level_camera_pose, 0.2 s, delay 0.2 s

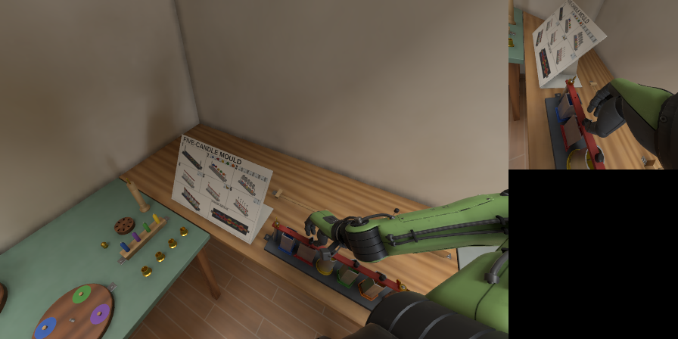R 181 585 315, -5 100 5, -24 -6 97, 18, tips 15 30 124, 24 64 125, 6 64 125, -10 40 66. Base. Camera 1526, 0 69 72, 100 0 0
R545646329495600505476494597018t500500500i500500500m500500500r500500500 B500500500

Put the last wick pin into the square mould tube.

R545644329495600505476494597018m500499500r500500499
